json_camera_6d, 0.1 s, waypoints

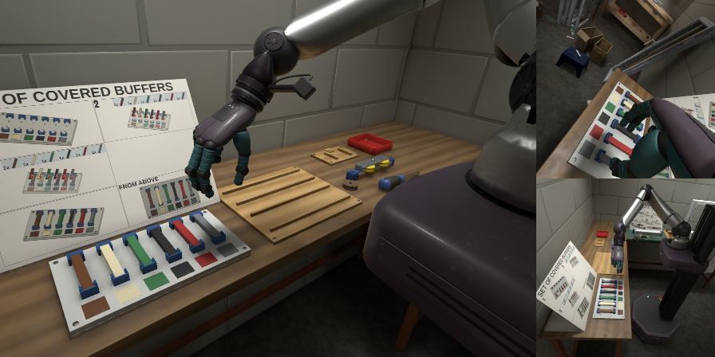R -77 8 552, -6 89 45, -78 24 -58, 47, tips 15 15 124, 24 78 125, 7 78 125, -10 40 66, -22 39 59. Base. Camera 398, 6 -89 -45
{"arm": {"position": [-0.077, 0.008, 0.552], "rotation": [0.629, 0.382, -0.677, -0.775, 0.241, -0.584], "gripper": 0.047, "thumb": [0.015, 0.015, 0.124], "index": [0.024, 0.078, 0.125], "middle": [0.007, 0.078, 0.125], "ring": [-0.010, 0.040, 0.066], "little": [-0.022, 0.039, 0.059]}, "base": [0.000, 0.000, 0.000]}

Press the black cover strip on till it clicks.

{"done": true}
